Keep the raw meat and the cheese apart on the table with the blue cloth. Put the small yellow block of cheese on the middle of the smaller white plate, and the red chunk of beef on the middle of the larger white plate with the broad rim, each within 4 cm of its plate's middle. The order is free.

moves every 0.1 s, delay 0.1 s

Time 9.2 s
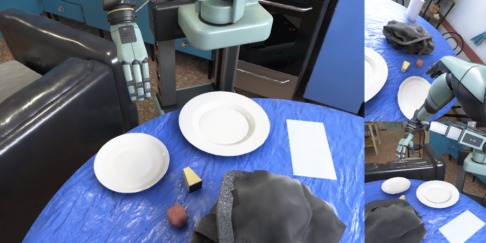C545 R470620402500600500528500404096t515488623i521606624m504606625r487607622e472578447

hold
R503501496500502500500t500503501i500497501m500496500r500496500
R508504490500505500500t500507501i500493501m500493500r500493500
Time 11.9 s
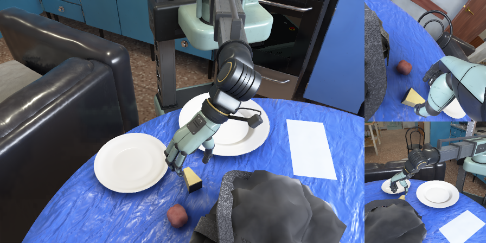C545 R502653362500600500411500454054t515512624i521581625m504581625r488582622e526604403

hold
hold
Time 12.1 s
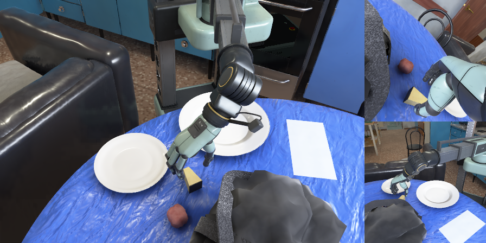C545 R503655361500600500411500455054t515512624i521581625m504581625r488582622e527606402

hold
R499508500
R499517500
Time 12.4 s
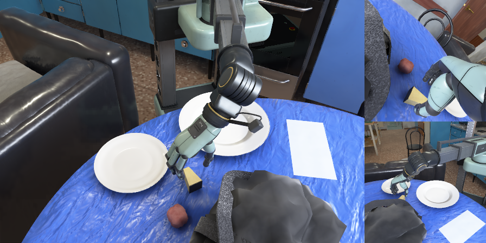C545 R503655361500600500411500455054t515512624i521581625m504581625r488582622e527606402

R499526500
R499529500t500502500i500498500m500498500r500498500
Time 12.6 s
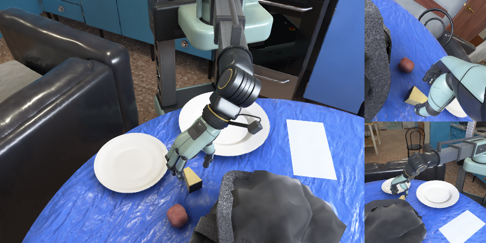C545 R503657361500600500411500455054t515512624i521581625m504581625r488582622e527608402

R500525500t500504500m500499500
R500519500t500509500i500495500m500497500r500498500
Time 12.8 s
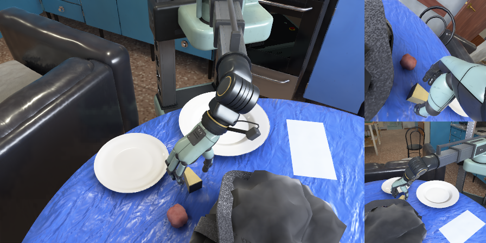C545 R503662361500600500411500455053t515513624i521581625m504581625r488582622e527612402

R500511500t500501500i500499500m500499500
hold
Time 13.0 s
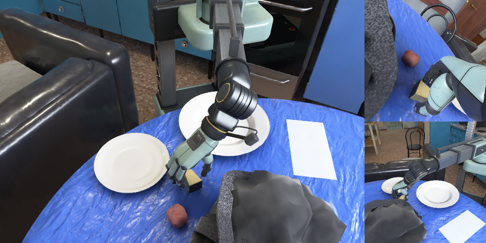C545 R502666361500600500411500455048t515516624i521579625m504580625r488580622e527615402

hold
Rt500501500i500498500m500498500r500498500
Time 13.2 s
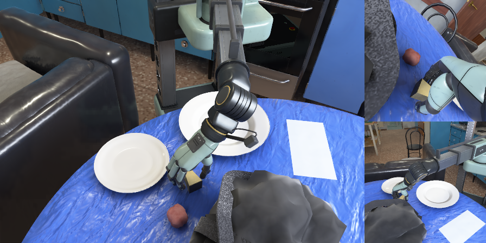C545 R502667362500600500411500455047t515517624i521579625m504579625r488580622e527616402

Rt500505500i500494500m500495500r500495500
Rt500509500i500491500m500491500r500492500
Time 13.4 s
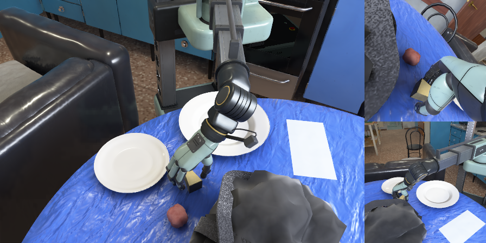C545 R502667362500600500411500455047t515516624i521578625m504578625r488579622e527616402

Rt500511500i500489500m500490500r500490500
Rt500510500i500489500m500489500r500489500
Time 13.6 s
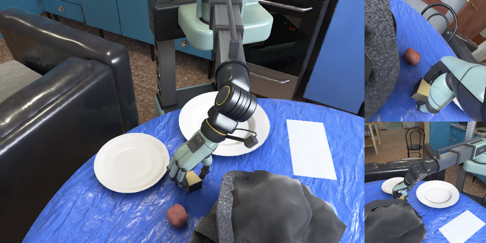C545 R502667362500600500411500455035t515522624i521572626m504573625r488574622e527616402

Rt500509500i500494500m500495500r500489500
Rt500503500i500493500m500495500r500495500
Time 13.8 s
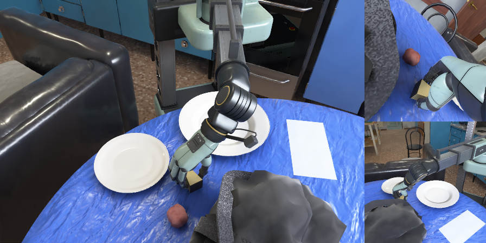C545 R502667362500600500411500455026t515526625i521568626m504566626r488567622e527616402

Rt500503499i500494499m500498499r500495500
Rt501511497i500490497m500495498r500495500
